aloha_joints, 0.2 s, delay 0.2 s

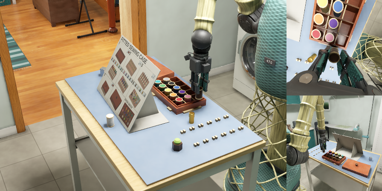R joints 156 3 16 134 -22 -25 132, 520 -117 126, 0 0 -100, -99 14 0, 30. Torso joints 606. Base. Camera 1631 1027 1032, -49 -70 -51, -81 59 -3
[2.724, 0.056, 0.287, 2.331, -0.387, -0.445, 2.306, 0.27, 0.606, 0.000, 0.000, 0.000]

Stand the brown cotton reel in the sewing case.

[2.700, 0.056, 0.201, 2.398, -0.422, -0.346, 2.272, 0.23, 0.605, 0.000, 0.000, 0.000]
